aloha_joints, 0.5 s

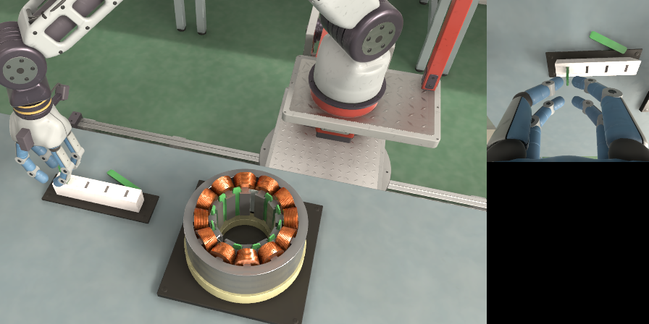R joints 50 38 83 5 55 -142, 722 -492 96, 9 -1 -100, 2 100 0, 12, tips 18 -14 146, 18 14 146, -18 14 146, -18 -14 147. Torso joints 380. Base. Camera 1202 -41 856, -60 -13 -79, -23 97 1
[0.879, 0.672, 1.444, 0.079, 0.966, -2.471, 0.10, 0.018, -0.014, 0.146, 0.018, 0.014, 0.146, -0.018, 0.014, 0.146, -0.018, -0.014, 0.147, 0.380, 0.000, 0.000, 0.000]

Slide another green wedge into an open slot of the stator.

[0.877, 0.671, 1.451, 0.080, 0.960, -2.470, 0.03, 0.018, -0.009, 0.146, 0.018, 0.010, 0.146, -0.018, 0.008, 0.146, -0.018, -0.007, 0.147, 0.380, 0.000, 0.000, 0.000]
